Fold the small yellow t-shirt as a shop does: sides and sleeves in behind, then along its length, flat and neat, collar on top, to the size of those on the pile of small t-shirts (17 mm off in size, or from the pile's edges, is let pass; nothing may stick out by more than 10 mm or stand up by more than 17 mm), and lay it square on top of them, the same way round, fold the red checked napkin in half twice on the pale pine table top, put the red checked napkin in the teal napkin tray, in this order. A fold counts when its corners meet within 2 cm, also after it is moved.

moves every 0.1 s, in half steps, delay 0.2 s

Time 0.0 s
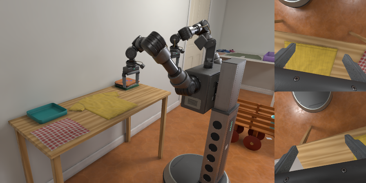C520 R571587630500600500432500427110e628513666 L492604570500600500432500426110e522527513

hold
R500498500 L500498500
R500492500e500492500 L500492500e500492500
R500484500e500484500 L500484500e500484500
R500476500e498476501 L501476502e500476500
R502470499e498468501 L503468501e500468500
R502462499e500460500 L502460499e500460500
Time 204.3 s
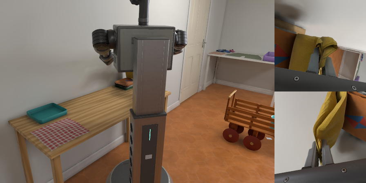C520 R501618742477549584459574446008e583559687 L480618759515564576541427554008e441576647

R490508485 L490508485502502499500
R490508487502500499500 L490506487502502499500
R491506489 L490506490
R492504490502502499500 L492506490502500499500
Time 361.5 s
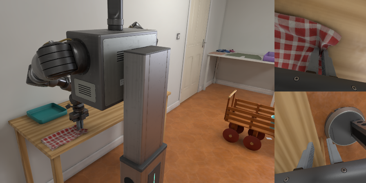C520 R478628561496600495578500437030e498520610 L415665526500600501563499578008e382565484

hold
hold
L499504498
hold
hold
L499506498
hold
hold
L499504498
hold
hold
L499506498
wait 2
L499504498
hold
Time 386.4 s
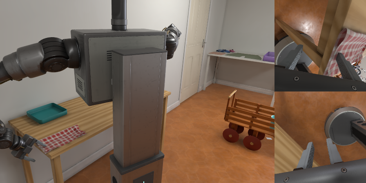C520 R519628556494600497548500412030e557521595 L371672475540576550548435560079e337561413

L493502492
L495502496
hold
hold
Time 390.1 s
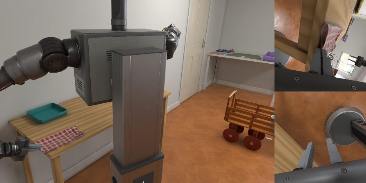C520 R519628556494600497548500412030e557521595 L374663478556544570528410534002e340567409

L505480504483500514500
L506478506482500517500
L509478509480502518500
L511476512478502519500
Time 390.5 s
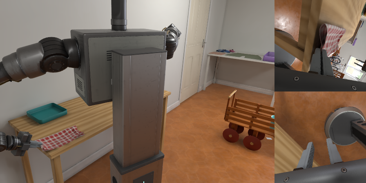C520 R519628556494600497548500412030e557521595 L374659479551557565536418544002e337558407

L512476514478500519500
L514476517479500521500
L517476518479500521500
L518476520478500519500e488486527
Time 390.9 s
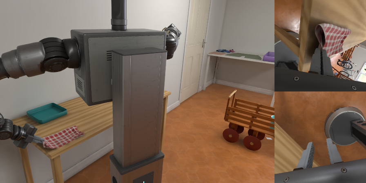C520 R519628556494600497548500412030e557521595 L377655481542572555547431555002e336553407

L521478521478500519500
L520480523480500518500
L523482526480500518500
L523484526480500518500
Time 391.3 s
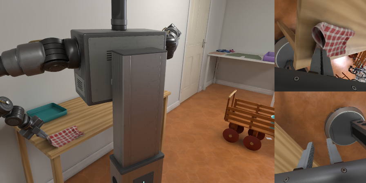C520 R519628556494600497548500412030e557521595 L381650485532584544555446564002e333551414

L524486528482500517500
L523488529482500517500
L525488529482502517500
L526490531482502517500
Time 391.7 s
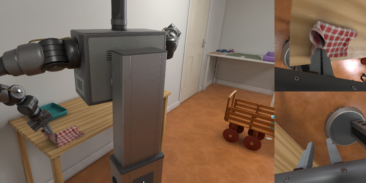C520 R519628556494600497548500412030e557521595 L385647491521592532561462570002e332554430

L526494531481500515500
L528496530483500514500
L527496528484500516500
L528498530484500516500e543492639
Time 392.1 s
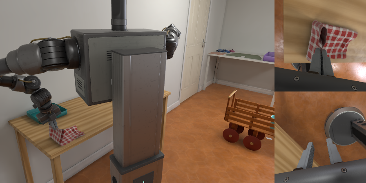C520 R519628557494600497548500412030e557521595 L391645497510597520565478573002e334555456

L525500529484498516500e549488630
L525502529485498515500e556490618
L527504528484500513500e560486608
L526506527486500512500e560478599
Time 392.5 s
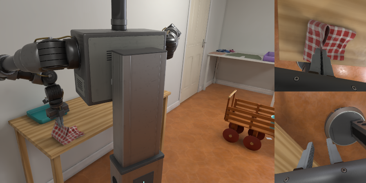C520 R519628557494600497548500412030e557521595 L396645503500600510566493575002e343553482

L523506524488500511500e557480583
L521508521490500510500e553488567
L518508520490500508500e548490553
L515508515492500507500e543490545
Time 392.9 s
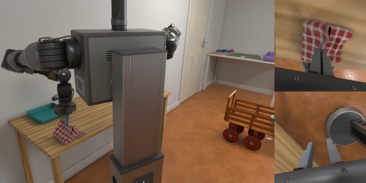C520 R519628557494600497548500412030e557521595 L401646508491600501566505575002e355549499

L512508514494500506500e536490537
L511508512494500506500
L509506509496500505500
L507506508497500504500
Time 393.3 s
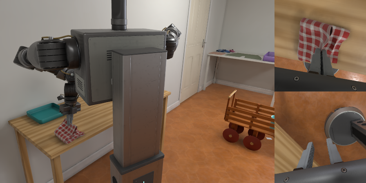C520 R519628557494600497548500412030e557521595 L404648512486599495566513574002e363548507

L505504504497500502500
hold
hold
L500500500
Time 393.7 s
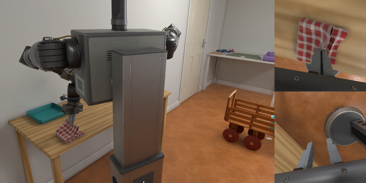C520 R519628557494600497548500412030e557521595 L405649513484598493565516574002e366548509

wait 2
L501502502
L505506504499500503500
L506510506496500505500e523502517
L508512510494500506500e531498524
L510516510494500506500e535496526
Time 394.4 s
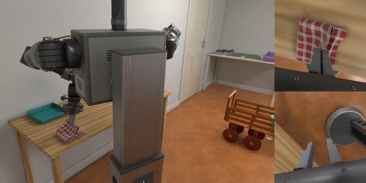C520 R519628556494600497548500412030e557521595 L406649514483598492565517574002e368549511

L510518510494500506500e537498525
L507518508494500506500
L507518508494500506500
L506520506495500507500
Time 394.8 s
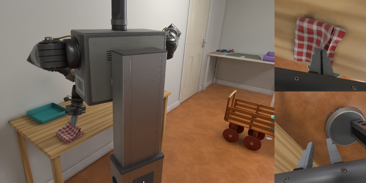C520 R519628557494600497548500412030e557521595 L408653516479597488565523573002e375549515

L506520506495500507500
L506520506494500506500
L505518504494500506500
L502514503496500505500
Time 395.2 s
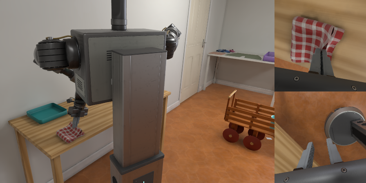C520 R519628557494600497548500412030e557521595 L409657517475595484563529572002e381553518

L501510502
L500506500498500501500
hold
hold
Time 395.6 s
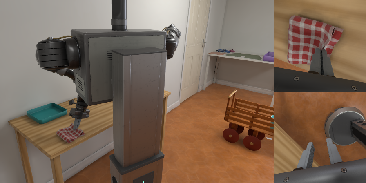C520 R519628557494600497548500412030e557521595 L409660518473594481562532571002e384555519

hold
L501500502
L505502504502500499510
L508502507504500495500
L509502509510500492518
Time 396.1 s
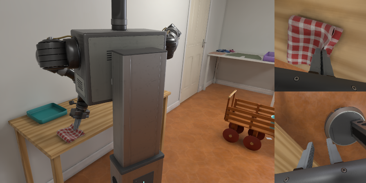C520 R519628557494600497548500412030e557521595 L410660518473594481563532571005e385555519

L508500510512500489500
L509500511514502488510
L509500511513502486500
L511500512515500485503
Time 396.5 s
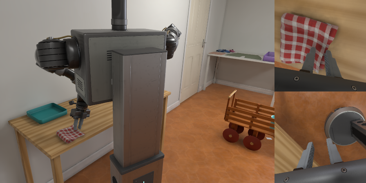C520 R519628557494600497548500412030e557521595 L411660520479597488565523573033e380555517

L510500513514500488500
L509502511512500489500
L509504511509500491500
L508504510508498493500
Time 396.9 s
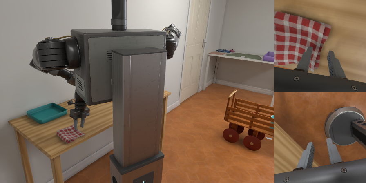C520 R519628557494600497548500412030e557521595 L414660523488599498567510574036e374555513

hold
hold
L500500500
hold
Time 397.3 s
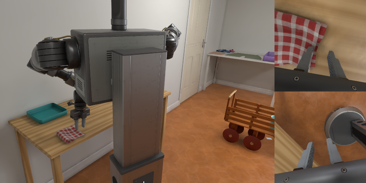C520 R519628557494600497548500412030e557521595 L415661524491600501566505575036e373555512

hold
L500494500
L500490500501502497503
L499484498
L497480495501500497503
L495480491501498497500
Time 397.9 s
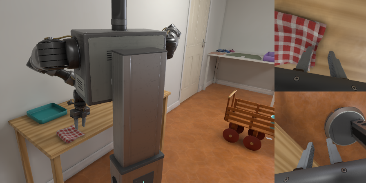C520 R519628557494600497548500412030e557521595 L415659524492600501567504574039e371554512

L490482485500498496503
L477484476499496494500
L467486466499496494500e452482467
L460488456499496494500
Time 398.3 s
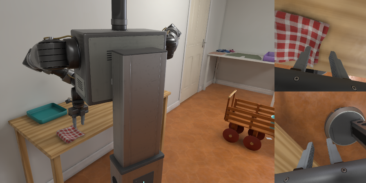C520 R519628557494600497548500412030e557521595 L412655521495600501566502575044e366551509

L457492451499496494504
L459494452499496494500
L460498453500498496503
L461502455499498498500e453506444
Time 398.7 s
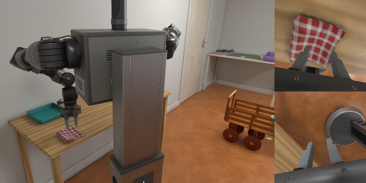C520 R519628556494600497548500412030e557521595 L404653512499600501563500577048e355549499

L461506455e456518437
L462508457
L465510458500500500504
L468512463
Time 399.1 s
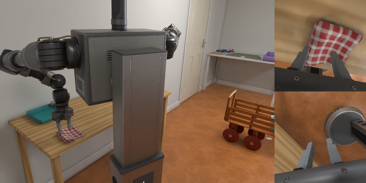C520 R519628557494600497548500412030e557521595 L396654503500600500563500578051e346551487

L475512468
L482510476
L486506483
L491504491
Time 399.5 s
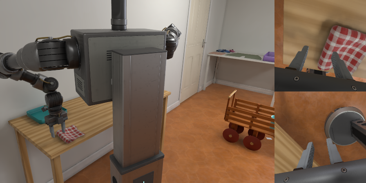C520 R519628556494600497548500412030e557521595 L390657496500600500563500578055e342552478

hold
L500500500
hold
hold
L503504501
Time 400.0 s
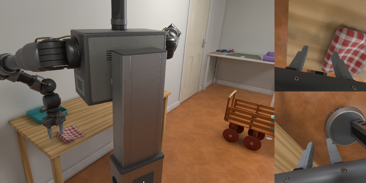C520 R519628556494600497548500412030e557521595 L389657495500600500563500578055e341553477

L505506502
L505510502
L503510501
L504512503
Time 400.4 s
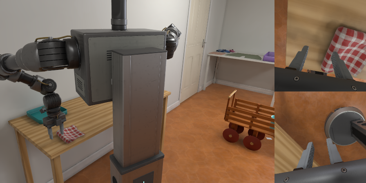C520 R519628556494600497548500412030e557521595 L390658495500600500563500578055e341554477

L503512505
L503510505
L503508505
L503506505
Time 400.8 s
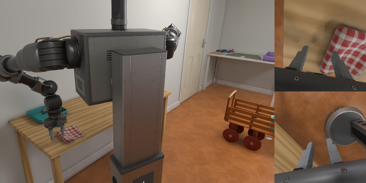C520 R519628556494600497548500412030e557521595 L391660496500600500563500578055e342556478

L503506505
L503504505
hold
hold
